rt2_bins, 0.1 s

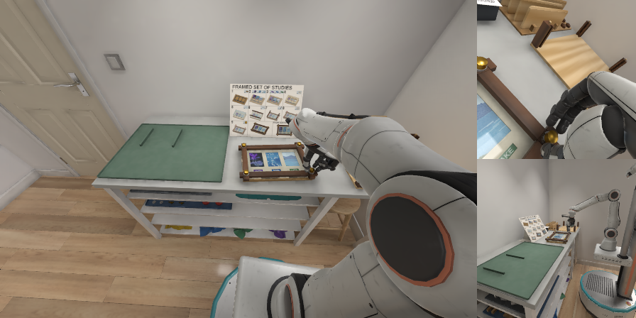R 542 -92 75, -2 0 -100, 42 -91 -1, 27, tips 22 42 176, 33 90 178, 9 90 178, -14 58 94, -30 55 84. Base. Camera 21 168 608, 70 10 -71, 15 -99 0

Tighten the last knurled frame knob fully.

0 128 128 128 128 128 157 206 128 128 128 128 128 128 128 128 128 128 128 128 128 128 128 128 128 128
